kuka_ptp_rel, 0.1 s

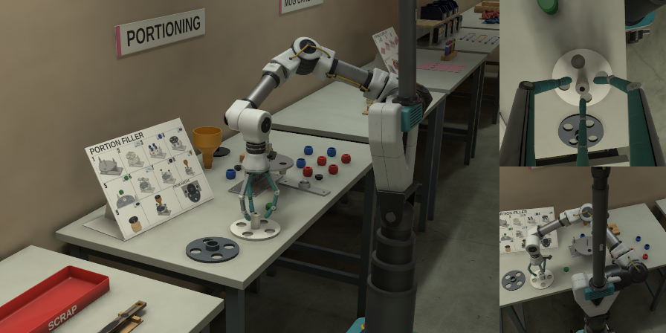R joints 121 -18 -116 81 -56 64 125, 365 270 56, 0 0 -100, -77 64 0, 52, tips 0 -32 200, 27 16 200, -28 16 200. Torso joints 298. Base. Camera -580 1940 900, 47 -81 -34, -87 -50 0

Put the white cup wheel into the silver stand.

PTP_REL {A1 -0.25, A2 -0.18, A3 -0.22, A4 -0.07, A5 -0.16, A6 -0.24, A7 0.10}
GRIP(41.1)
SET_thumb({thumb_x 0.0, thumb_y 2.7, thumb_z 0.0})
SET_index({index_x -1.5, index_y -0.8, index_z 0.0})
SET_middle({middle_x 2.3, middle_y -2.3, middle_z 0.0})
